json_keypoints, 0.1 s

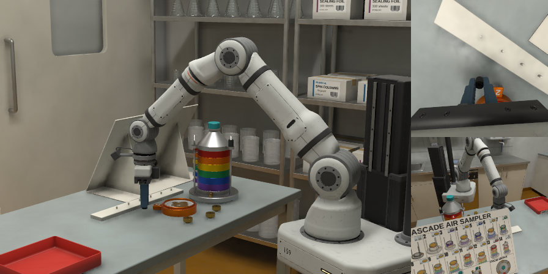R 373 -484 38, 1 0 -100, -53 -85 0, 15. Base. Camera 1144 1181 621, -50 -84 -20, -86 51 0
{"arm": {"points": [372.3, -483.5, 157.9, 382.5, -469.0, 37.9, 363.9, -498.7, 37.9]}, "base": [0.0, 0.0, 0.000]}

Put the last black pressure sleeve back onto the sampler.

{"arm": {"points": [356.8, -488.4, 199.7, 365.1, -476.0, 79.7, 350.4, -501.3, 79.7]}}
